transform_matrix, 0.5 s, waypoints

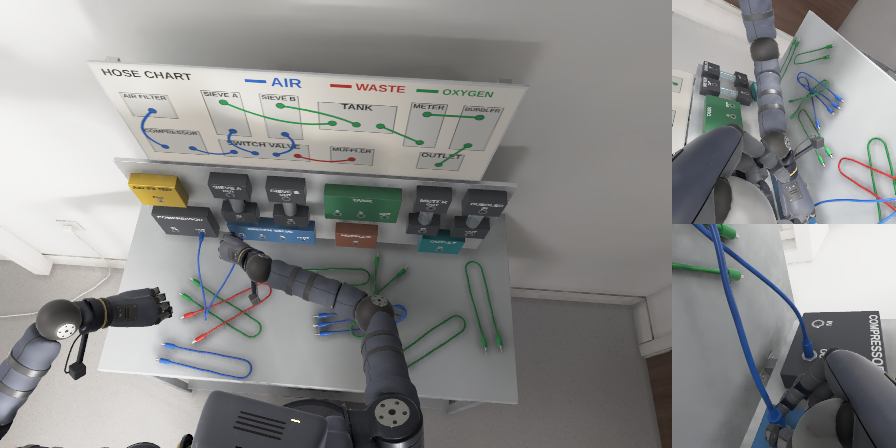R 651 67 98, 64 -18 -75, 28 96 0, 0, tips 16 36 124, 16 58 126, 6 45 63, -10 43 56, -22 42 51. L 409 225 372, 41 -8 -91, 18 98 0, 19, tips 16 -23 124, 16 -71 125, 6 -43 74, -10 -41 66, -22 -39 59. Base. Camera 54 -120 1442, 41 -7 -91, -18 -98 -1
right matrix: -0.716 0.277 0.641 0.651 0.206 0.961 -0.184 0.067 -0.667 0.000 -0.745 0.098; gripper: 0.000; thumb: 0.016 0.036 0.124; index: 0.016 0.058 0.126; middle: 0.006 0.045 0.063; ring: -0.010 0.043 0.056; little: -0.022 0.042 0.051
left matrix: -0.894 0.175 0.412 0.409 0.157 0.985 -0.077 0.225 -0.419 -0.004 -0.908 0.372; gripper: 0.019; thumb: 0.016 -0.023 0.124; index: 0.016 -0.071 0.125; middle: 0.006 -0.043 0.074; ring: -0.010 -0.041 0.066; little: -0.022 -0.039 0.059
base: 0.000 0.000 0.000

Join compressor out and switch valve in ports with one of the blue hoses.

right matrix: -0.725 0.240 0.646 0.657 0.184 0.971 -0.155 0.060 -0.664 0.006 -0.748 0.098; gripper: 0.001; thumb: 0.019 0.066 0.110; index: 0.022 0.026 0.110; middle: 0.006 0.044 0.063; little: -0.021 0.042 0.051
left matrix: -0.894 0.175 0.412 0.409 0.158 0.985 -0.077 0.224 -0.419 -0.004 -0.908 0.371; thumb: 0.015 -0.023 0.124; index: 0.015 -0.071 0.125; ring: -0.010 -0.040 0.066
